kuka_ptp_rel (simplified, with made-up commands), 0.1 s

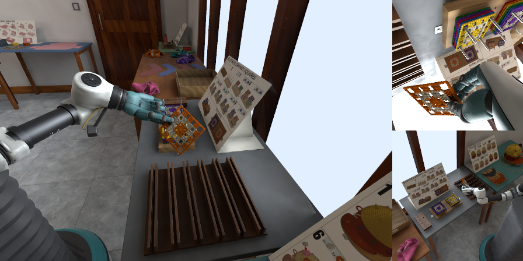R joints -6 13 96 -45 -57 -46, 403 -468 170, 10 -99 -12, 79 15 -59, 1, tips 15 37 124, 24 54 125, 6 54 125, -10 42 56, -22 42 51. Torso joints 444. Base. Camera -1 -700 445, 78 29 -56, 37 -93 3

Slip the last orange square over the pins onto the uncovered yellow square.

PTP_REL {A1 0.78, A2 -1.63, A3 -0.64, A4 1.18, A5 1.51, A6 -9.39}
GRIP(0.0)
